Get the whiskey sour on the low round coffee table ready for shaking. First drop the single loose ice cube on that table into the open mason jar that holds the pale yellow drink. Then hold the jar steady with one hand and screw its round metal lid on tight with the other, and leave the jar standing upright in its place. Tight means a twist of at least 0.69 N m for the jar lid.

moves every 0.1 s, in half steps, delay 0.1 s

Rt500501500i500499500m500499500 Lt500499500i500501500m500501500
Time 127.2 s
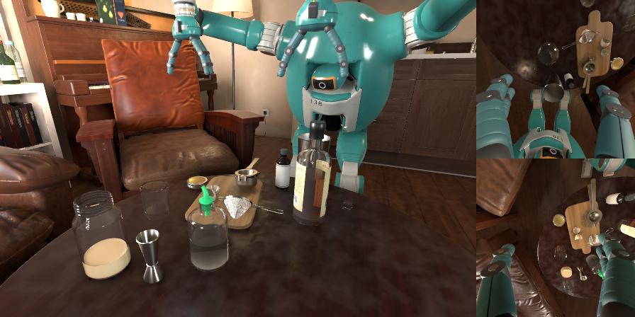C521 R461503459500600500591500458126t500425646i512574647m488574647e457458532 L545504408500600500409500542126t500575645i512426647m488426647e613457379

R494504495490500502500t500503501i500498501m500498501 L511514502502500499500t500491500i500509500m500509500
R485508486473500504500t500513504i500490503m500490503 L531538505507502495500t500488500i500512500m500512500
R477512477459500507500t500504501i500497501m500497501 L550558512510504493500t500489500i500511500m500511500
R471516469446498511500t500512503i500491502m500491502 L564572514513504491500t500492500i500511500m500511500
R466520465439498511500t500496497i500502498m500502498 L567580516510506490500t500494500i500511500m500511500
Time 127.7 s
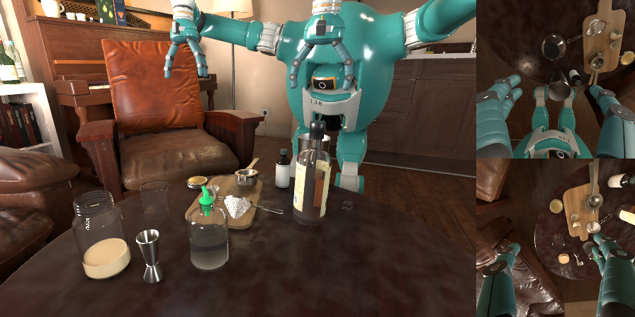C521 R457505455496597478591495459117t500433648i512568649m488568649e459460539 L553513410503600505410500544106t500562646i512439647m488439647e617461377

R466522465436500510500t500503500i500498500m500498500 L565582516507506493500t500494500i500511500m500511500
R463522465435500511500t500494497i500505498m500505498e535534571 L555588508t500494500i500511500m500511500
R465522464435498511500t500495498e532534560 L543600499498498501500t500493500i500511500m500511500
R464524462435498511500 L535606495495494503500t500492500i500511500m500511500
R460528457436500513500 L534608493493492505500t500492500i500512500m500512500e533548499
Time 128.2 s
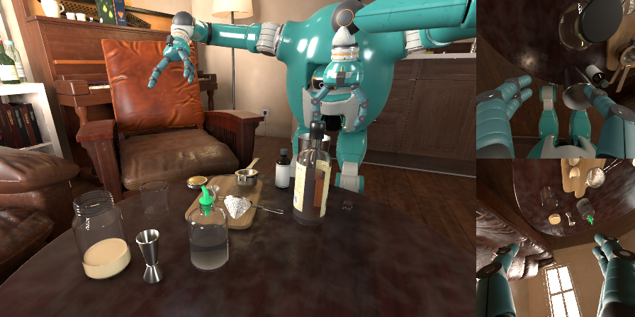C521 R448511443488569428593481467121t500431646i512569647m488569647e466468558 L567537412506599508411502545079t500552646i512456647m488456647e629475374

R464534452448500512500 L530598494493492505500t500491500i500510500m500510500e530546501
R469540448466498514500 L527586496495494503500t500491500i500505500m500505500e524544503
R473546443479498515500 L524580496495494503500t500491500i500503500m500503500
R474554435493500515500e468578447 L525582494495494503500e515524504
R475560425506500515500 L528588495495494503500t500495499i500507499m500507499e530550508
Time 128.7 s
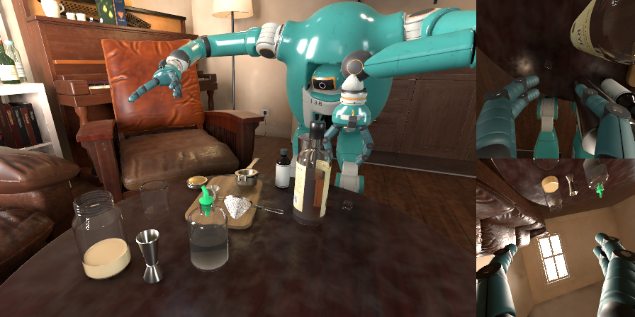C521 R439520429483538409595482475123t500429645i512570647m488570647e464481555 L575562410503600503408501539055t500539646i512467647m488467647e637488374

R475562422516500516500 L525578494495494503500t500495500i500501500m500501500e531556510
R476562424520502515500 L522562497495496503500t500492499i500505499m500505499
R474562428521502517500 L512540496t500498500i500498500m500498500
R472562429521500517500
R474562428520498515500 L502504499
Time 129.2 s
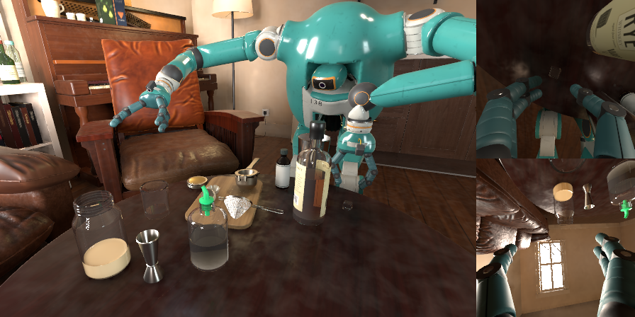C521 R433537408477548415597500474123t500429645i512570647m488570647e455494533 L580579409500600500407500536045t500532645i512470646m488470646e643498376

R476564424519498513500
R482566418520500511500 L500500500
R492562411517500503500
R504556407514500495500
R512548409508502487500
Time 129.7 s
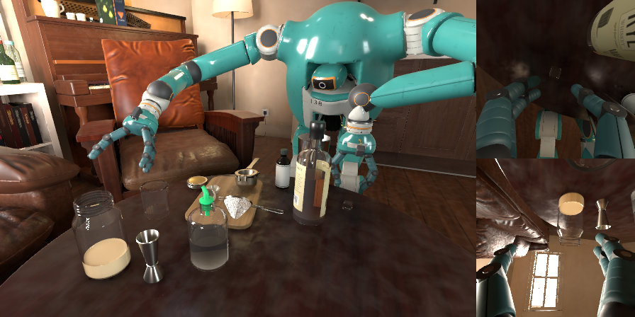C521 R429554386474558423597512477123t500429645i512570647m488570647e454508508 L580579409500600500407500536048t500533646i512469647m488469647e643499376

R519540416505504482500
R518532431503506483500
R515520451501504487500
R507510475
hold
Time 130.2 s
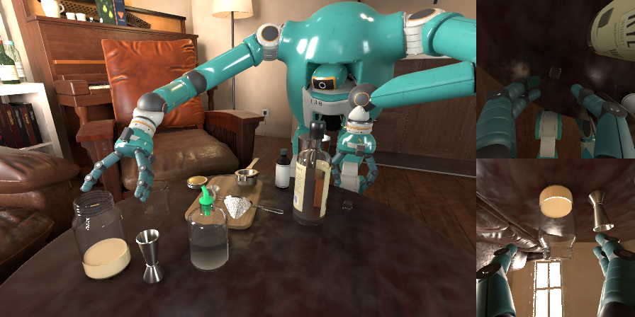C521 R434563368481564426597500475123t500429645i512570647m488570647e460516485 L580579409500600500407500536048t500533646i512469647m488469647e643499376

hold
R495514486t500502501i500499500m500499500 L500516500t500498500i500502500m500502500
R491528472t500506500i500496499m500496499 L501534502500498500500t500497500
R490536461502502499500i500496500m500496500 L501542502t500490498i500508499m500508499
R489536459i500496500m500496500 L501542502t500497500i500502500m500502500
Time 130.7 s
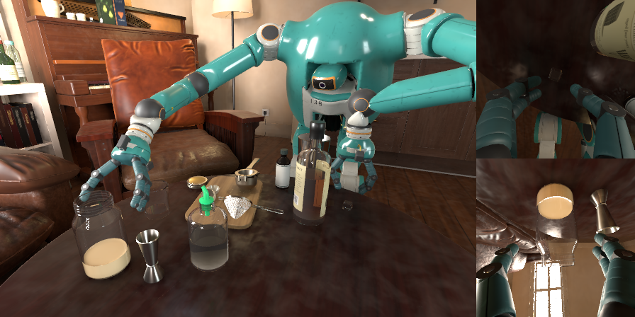C521 R432567364481564426597500475116t500433646i512567647m488567647e463517480 L580583409501600500406501535044t500531646i512470646m488470646e643501377

R487538458t500505501i500495501m500495501 L501542502t500501500
R487536460t500500501i500498500m500498500 L501542502t500503501
R490528468t500505502i500495501m500495501 L500534500
R491522477t500498500i500501500m500501500 L500526500
R495512486t500498499 L500514500
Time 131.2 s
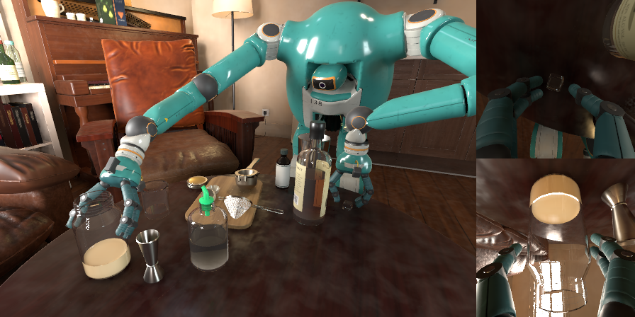C521 R430576354481565426597500475106t500438647i512561647m488561647e472518463 L580594409500600500406500535040t500530646i512472646m488472646e642507379

L500506500
Ri500501499m500501499
hold
Rt500505500i500498500m500498500 Lt500496500i500504500m500504500
Rt500506500i500495500m500495500 Lt500488500i500512500m500512500
Lt500496499i500502500m500502500
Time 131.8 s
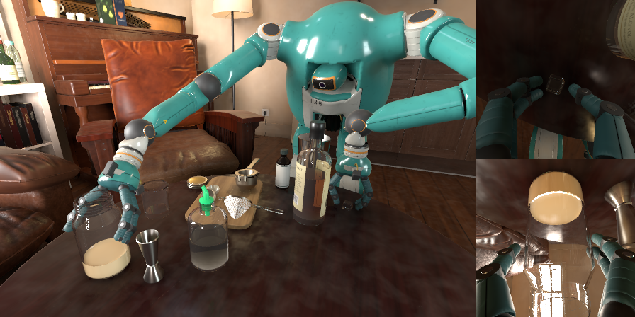C521 R430576352481565426597500474110t500436646i512563647m488563647e475518459 L580595409500600500406500535039t500529646i512473646m488473646e642509379

Ri500496500m500496500 Lt500486495i500510497m500510497
Rt500501500i500495500m500495500 Lt500495500i500505500m500505500
Rt500501500i500495500m500495500 Lt500490497i500508498m500508498
Rt500502500i500495500m500495500 Lt500482492i500516494m500514495
Rt500503500i500495500m500495500 Lt500476487i500521491m500517492
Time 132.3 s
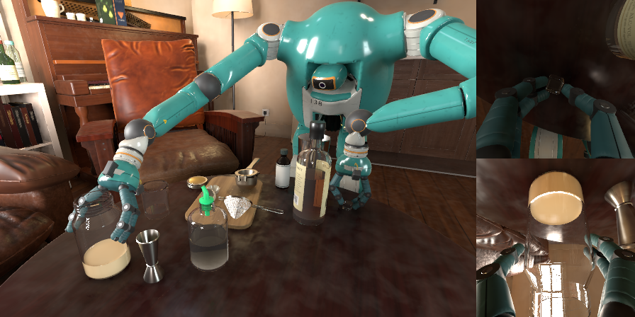C521 R430576352481565426597500474097t500441646i512555647m488555647e475518459 L580595409500600500406500535017t500517644i512481646m488484646e642509379

Rt500504500i500499500m500495500 Lt500482491i500520492m500510496
Rt500504500i500501500m500495500 Lt500484493i500523491m500502500
Rt500504500i500501500m500495500 Lt500488496i500521493m500495504
Rt500503500m500501500 Lt500490496i500520493m500494504
Rt500503500m500501500 Lt500492497i500519494
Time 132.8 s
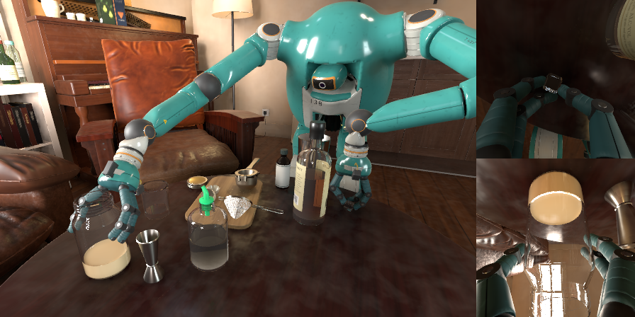C521 R430576352481565426597500474089t500446646i512555647m488550647e475518459 L580595409500600500406500535007t500511642i512478647m488495642e642509379

Rt500503500 Lt500495498i500517494m500500499
Rt500503500 Lt500497499i500515495m500500499
Lt500498500i500513496m500498501
Rt500502500 Lt500498499m500497501
Lt500495499i500514496m500498501
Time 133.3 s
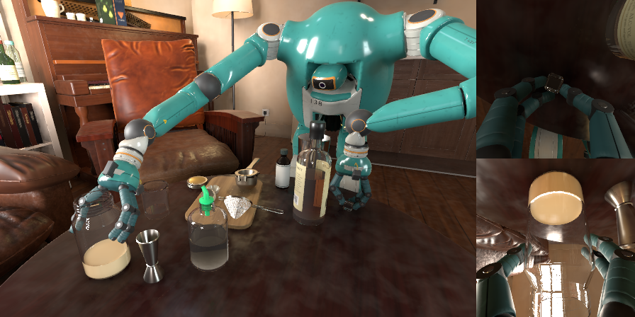C521 R430576352481565426597500474085t500451646i512555647m488551647e475518459 L580595409500600500406500535011t500514644i512480647m488492643e642509379

Li500511497
Ri500496500m500496500 Lt500494498
Rt500511499i500488500m500488500 Lt500494498i500509497m500499501
Rt500524497i500478500m500479499 Lt500496499i500508498m500498501
Rt500531494i500473499m500473498 Lt500497499i500507498m500498501
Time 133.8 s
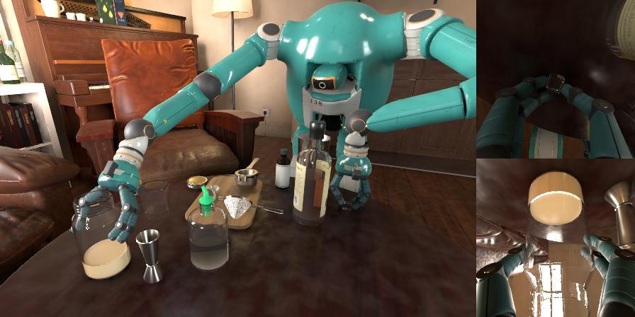C521 R430576352481565426597500474080t500454646i512552646m488549647e475518459 L580595409500600500406500535014t500516645i512481647m488490644e642509379

Lm500498501
Rt500532493i500472497m500472496 Lt500498499i500506498m500497501
Li500505499
Lt500498499
Lt500497499
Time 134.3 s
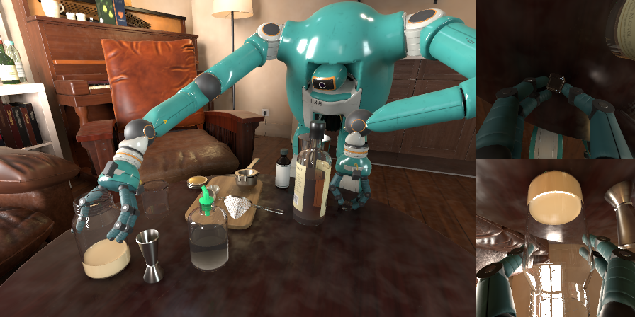C521 R430577352481565426597500474076t500455645i512551647m488547647e475518459 L580595409500600500406500535016t500517645i512482647m488486646e642509379

Lt500496499i500506498m500501500
hold
Lt500495498
Lt500496499
hold
Lt500497499m500499500
